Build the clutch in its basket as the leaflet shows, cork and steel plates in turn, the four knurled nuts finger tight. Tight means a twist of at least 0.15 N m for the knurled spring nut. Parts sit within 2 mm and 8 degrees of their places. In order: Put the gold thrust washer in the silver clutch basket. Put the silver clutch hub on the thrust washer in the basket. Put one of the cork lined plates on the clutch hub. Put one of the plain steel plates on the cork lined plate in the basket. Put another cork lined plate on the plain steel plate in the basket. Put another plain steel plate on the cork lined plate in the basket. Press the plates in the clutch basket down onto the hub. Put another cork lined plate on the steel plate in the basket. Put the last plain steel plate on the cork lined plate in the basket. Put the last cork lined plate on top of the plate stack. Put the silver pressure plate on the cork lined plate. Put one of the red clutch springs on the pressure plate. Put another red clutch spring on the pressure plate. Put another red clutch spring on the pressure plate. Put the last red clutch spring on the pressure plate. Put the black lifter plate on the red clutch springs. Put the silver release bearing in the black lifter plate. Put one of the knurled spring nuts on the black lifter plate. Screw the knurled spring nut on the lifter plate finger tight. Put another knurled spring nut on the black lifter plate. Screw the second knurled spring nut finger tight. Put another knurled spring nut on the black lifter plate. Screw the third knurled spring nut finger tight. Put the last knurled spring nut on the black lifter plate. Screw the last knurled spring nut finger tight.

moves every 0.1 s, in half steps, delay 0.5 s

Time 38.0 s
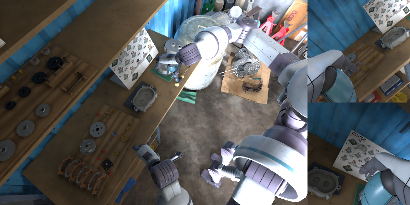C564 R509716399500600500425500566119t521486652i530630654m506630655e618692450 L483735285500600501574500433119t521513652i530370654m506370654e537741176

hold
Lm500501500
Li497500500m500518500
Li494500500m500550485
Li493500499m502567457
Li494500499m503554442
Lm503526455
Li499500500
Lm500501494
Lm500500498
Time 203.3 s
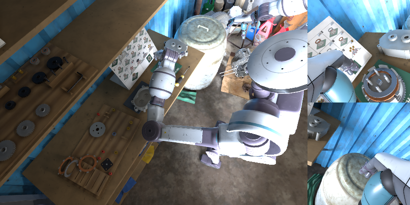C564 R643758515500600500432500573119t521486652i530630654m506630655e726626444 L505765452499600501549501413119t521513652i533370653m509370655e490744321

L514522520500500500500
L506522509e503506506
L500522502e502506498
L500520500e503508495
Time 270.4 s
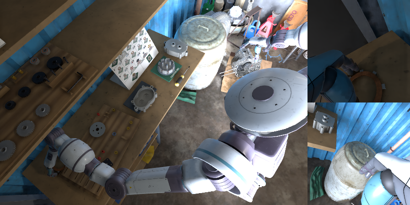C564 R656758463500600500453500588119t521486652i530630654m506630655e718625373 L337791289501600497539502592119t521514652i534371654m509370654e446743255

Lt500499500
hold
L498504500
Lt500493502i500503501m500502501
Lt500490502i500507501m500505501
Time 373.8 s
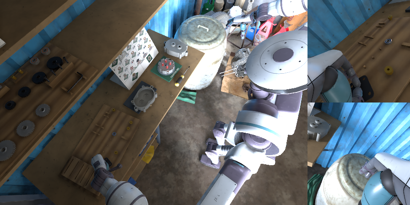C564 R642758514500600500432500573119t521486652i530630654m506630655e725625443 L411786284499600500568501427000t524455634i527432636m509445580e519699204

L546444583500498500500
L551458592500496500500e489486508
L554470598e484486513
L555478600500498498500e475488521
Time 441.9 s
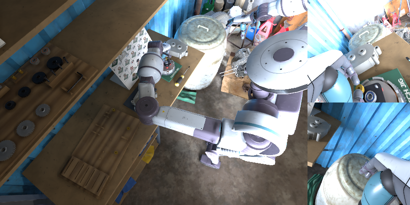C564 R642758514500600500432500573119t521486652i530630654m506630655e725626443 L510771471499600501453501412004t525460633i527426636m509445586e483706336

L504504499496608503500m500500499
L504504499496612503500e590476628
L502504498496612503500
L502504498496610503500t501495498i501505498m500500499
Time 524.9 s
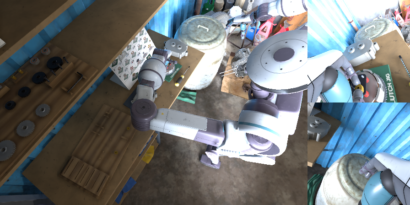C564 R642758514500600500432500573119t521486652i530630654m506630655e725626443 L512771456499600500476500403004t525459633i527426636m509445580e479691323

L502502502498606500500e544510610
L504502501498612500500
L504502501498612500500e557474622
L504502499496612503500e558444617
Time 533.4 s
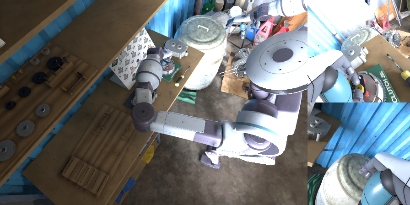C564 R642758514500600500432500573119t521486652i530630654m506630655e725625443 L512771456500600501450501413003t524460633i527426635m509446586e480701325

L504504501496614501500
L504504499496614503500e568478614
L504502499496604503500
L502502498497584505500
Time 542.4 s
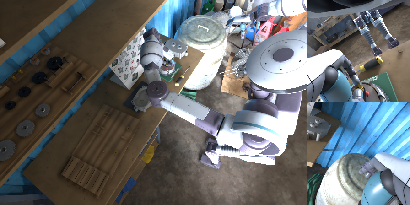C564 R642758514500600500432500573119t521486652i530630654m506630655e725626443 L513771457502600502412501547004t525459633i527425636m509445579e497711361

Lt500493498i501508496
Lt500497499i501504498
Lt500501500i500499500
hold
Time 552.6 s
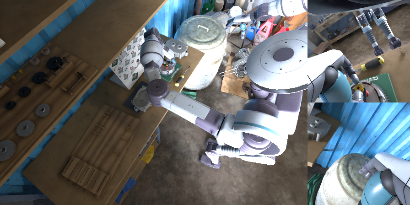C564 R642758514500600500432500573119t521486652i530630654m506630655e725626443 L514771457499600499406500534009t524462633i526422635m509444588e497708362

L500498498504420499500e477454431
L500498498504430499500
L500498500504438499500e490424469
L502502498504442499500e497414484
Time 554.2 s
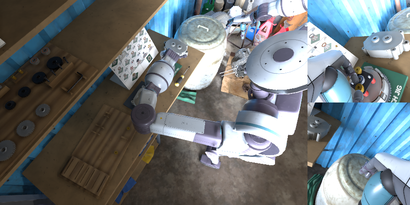C564 R642758514500600500432500573119t521486652i530630654m506630655e725626443 L512771455501600500533499406008t524462633i526421635m509445592e479700323

L506500501494394503500e553436612
L504498501495412505500e547438591
L504504499494436503500
L502504500496466503500
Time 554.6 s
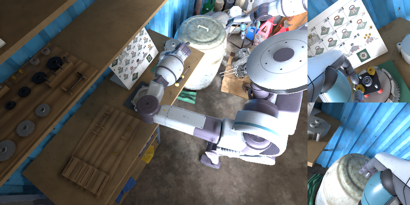C564 R642758514500600500432500573119t521486652i530630654m506630655e725626443 L512771455502600501589499455008t524461633i526421635m509445592e484707338

hold
L498500498498498500500
hold
Lt500498500i500502500
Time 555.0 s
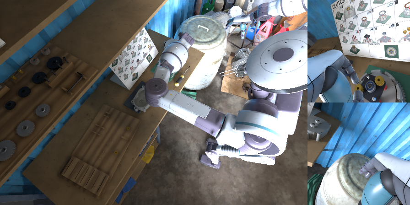C564 R642758514500600500432500573119t521486652i530630654m506630655e725626443 L513772455500600501595500532008t524462633i526421635m509445592e494701358

Lt500501500i500505500
L500502500t500501500
Lt500501500i500502500
Lt500496498i500502498m500500499
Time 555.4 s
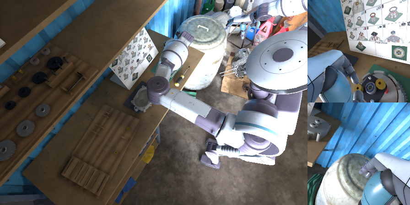C564 R642758514500600500432500573119t521486652i530630654m506630655e725625443 L513772455500600500591500541008t524462633i526421635m509445592e496702362

Lm500500497
L502500500500506500500t500495499i500503499m500500496
L500500500500524500500e492466489
L496500499500548500500t501498500m500500497e480434471
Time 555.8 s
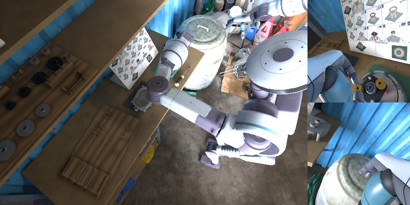C564 R642758514500600500432500573119t521486652i530630654m506630655e725626443 L513772455500600499591501541006t524462633i526425636m509445592e496702362

L496502499500578500500i501504499m500500497
L496504499500602498500t500498499m500500497
L494502499502612498500
L496502499502614498500e452482393
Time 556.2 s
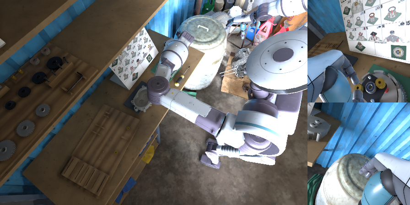C564 R642758514500600500432500573119t521486652i530630654m506630655e725626443 L514772455500600499592500538004t524460633i526424635m509445589e496702362

L496502501502614498500e458484394
L498502502504610497500m500500501e466488403
L498502502504598497500t500497500
L498502500504588497500e483494440
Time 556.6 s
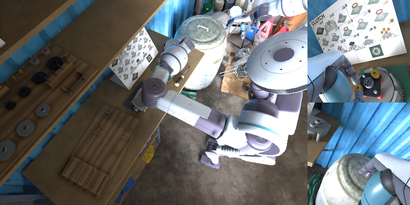C564 R642758514500600500432500573119t521486652i530630654m506630655e725626443 L513772455499600498598500480004t525460633i527425635m509445586e490691352

L498504500501578496500i500504498
L498504502501568496500
L500502502502560498500t500496499i501506498m500500499e498494488
L500502502502558498500
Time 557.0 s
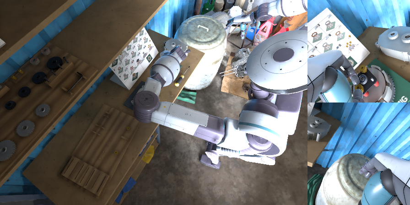C564 R642758514500600500432500573119t521486652i530630654m506630655e725626443 L512772455499600498562500422004t524460632i527425635m509445585e482687333

L498502502502556498500t500495498i501507497m500500498
L500502502502556498500t500494498i501508496m500500498e495570495
L500502502502556498500t501493498i502509496m500500498e496594499
L500504500500556498500t501493497m500500498
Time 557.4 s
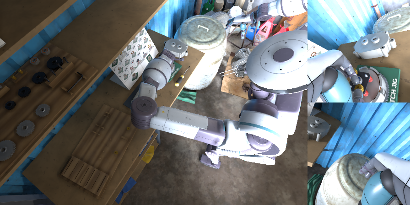C564 R642758514500600500432500573119t521486652i530630654m506630655e725626443 L512772456499600499505499400003t524459633i527425635m509445586e480685325

L500504502500560498500t501492497i502510495m500500498
L500504502500570498500
L502504502498580498500e523548561
L502504502498590500500t501491496i502512494m500499498
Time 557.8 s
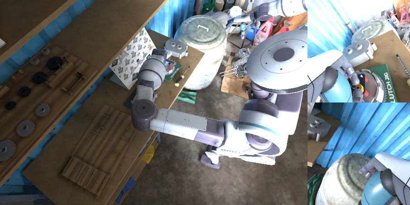C564 R642758514500600500432500573119t521486652i530630654m506630655e726626443 L512772456499600500466500406003t524459633i526425636m509445584e480690324

L502504502498602500500e543520604
L504504501498610500500
L504504501498614500500e561492625
L504504499496614501500t501490496m500500498
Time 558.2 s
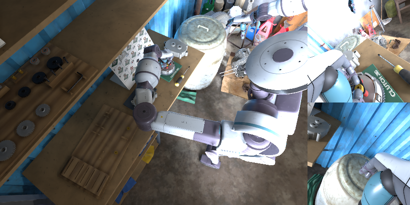C564 R642758514500600500432500573119t521486652i530630654m506630655e725625443 L512772456500600501433501426003t524459633i527425636m509445582e481706328

L504502499496612503500e567476610
L502502500496598503500
L502502498496578503500
L502502498496548503500e525484536
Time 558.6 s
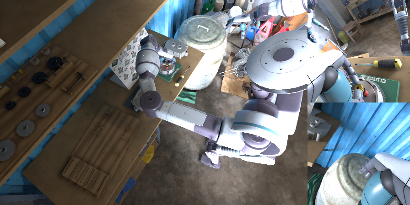C564 R642758514500600500432500573119t521486652i530630654m506630655e726626443 L513772457501600502400501497004t524459633i526425636m509444580e489711347

L500502498498522502500
hold
L500502500498500502500
L500502500
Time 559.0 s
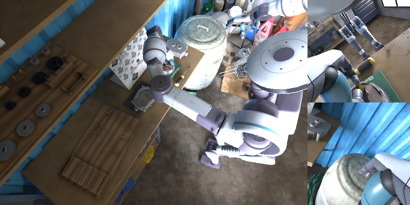C564 R642758514500600500432500573119t521486652i530630654m506630655e726626443 L514772457502600501420501560004t524459633i526425636m509444578e501708367

hold
Lt501494498i502508496
Lt500499500i500501500
Lt500501500i500499500
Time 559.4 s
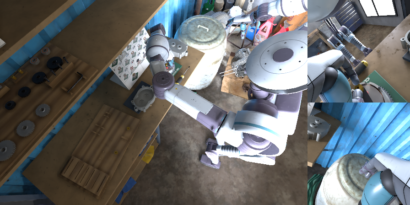C564 R642758514500600500432500573119t521486652i530630654m506630655e725625443 L514772456502600500435501576004t524459633i526425636m509444578e503706371

hold
Lt500502500i500498500
hold
Lt500503500i499498500
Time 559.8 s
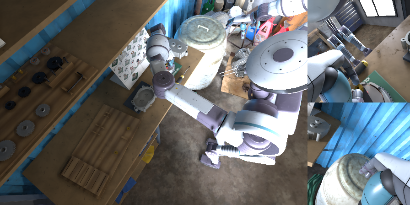C564 R642758514500600500432500573119t521486652i530630654m506630655e725625443 L514772456501600500435501576004t524459633i527425636m509444578e504706372

hold
Lt500501500i499498500m500501502
Li500499499m500501507
L500500500500492500500m500501510
L500496500500472500500m500501509
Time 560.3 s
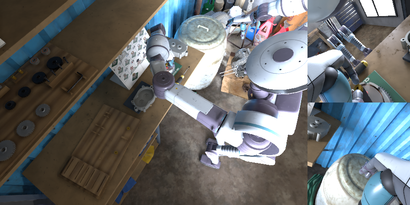C564 R642758514500600500432500573119t521486652i530630654m506630655e725625443 L514772456501600499435501576006t524461633i527423636m509444578e504706372

L498494500500444500500m500500507
L496496501500416500500m500500505e458514438
L494500501502396500500
L494498499502388500500e436516392
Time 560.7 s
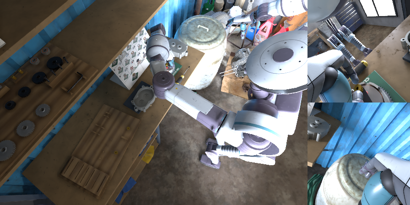C564 R642758514500600500432500573119t521486652i530630654m506630655e725625443 L514772456501600499435501576008t523462633i526421636m509445581e504706372

L495500497502386498500e435512380
L495498497504386497500
L495498497504392497500e448492381
L498498498506402497500
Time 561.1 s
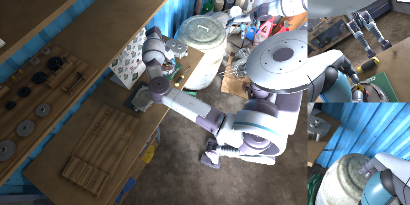C564 R642758514500600500432500573119t521486652i530630654m506630655e725626443 L514772457499600499408500539008t524462633i526421635m509446592e499708365

L498496498506412499500e468460416
L500500498504422499500
L500498498504432499500
L502500498504438499500e492440469
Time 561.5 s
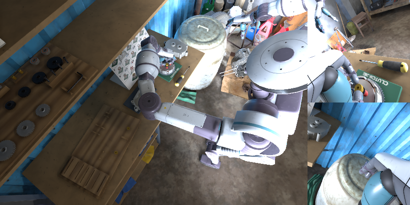C564 R642758514500600500432500573119t521486652i530630654m506630655e725626443 L513772457499600498405498470008t524462633i526421635m509446593e487710343

Re500500502 L500498498504440499500
L499498496502442500500e497460484
L501504496500442500500e496508487
L498500498500440502500
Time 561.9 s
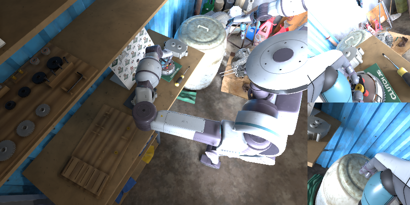C564 R642758514500600500432500573119t521486652i530630654m506630655e725625443 L512772456500600499447499415008t524462633i526421635m509446593e480702327

L498500498500438502500
L500498498500432502500
L504500497500426502500
L504500499501418504500
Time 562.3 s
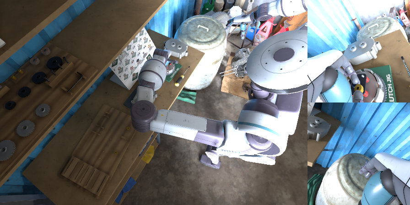C564 R642758514500600500432500573119t521486652i530630654m506630655e725626443 L512772456501600500486500401008t524462633i526421635m509446593e479691323

L502500500501404504500e521514569
L502502500498392502500
L502498502499388504500e540514607
L504500501497386505500
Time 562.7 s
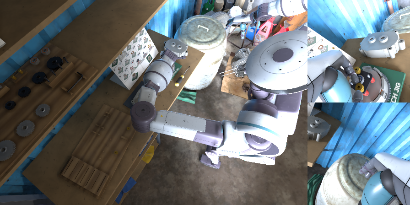C564 R642758514500600500432500573119t521486652i530630654m506630655e724625443 L512772455501600500532499405008t524462633i526421635m509446593e479694323

L506500501494386503500e553510612
L506502499494394503500e556470608
L504502501495414505500
L502502502497440505500
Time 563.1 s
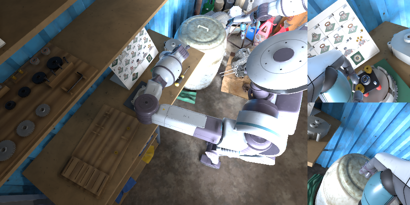C564 R642758514500600500432500573119t521486652i530630654m506630655e725625443 L512772455502600501585499448008t524462633i526421635m509446593e483698335

L502506500496470501500
hold
L500500498498498500500
hold
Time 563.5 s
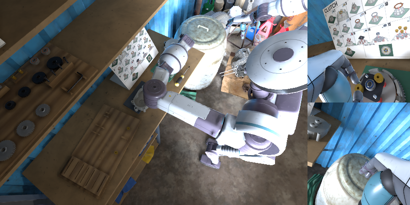C564 R642758514500600500432500573119t521486652i530630654m506630655e725625443 L513772455501600501597499522008t524462633i526421635m509446593e492699355

hold
Lt500498500i500502500
Lt501495500i501505500
hold
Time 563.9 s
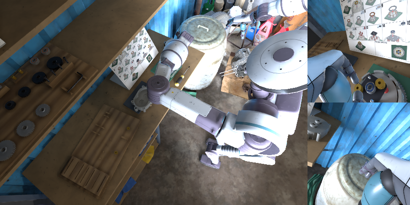C564 R642758514500600500432500573119t521486652i530630654m506630655e725625443 L513772455500600499591500541008t524462633i526421635m509446593e496701362

Lt500501500i500501500
Lt501497498i501504498m500500498
Lt501492496i501508496m500501496
L498500500500506500500t502488495i502511494
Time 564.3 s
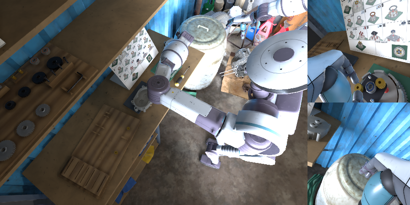C564 R642758514500600500432500573119t521486652i530630654m506630655e725625443 L513772455500600499591500541008t524462633i526422635m509446593e496701362

L498500500500526500500t501490496i501509496m500500496e489464486
L498500500500552500500m500500496e483432475
L498500500500582500500t502490496i502509496m500500496
L498500500502602500500t502489496i502510495m500500496
L496502499502612498500t502488496i502511495m500500496
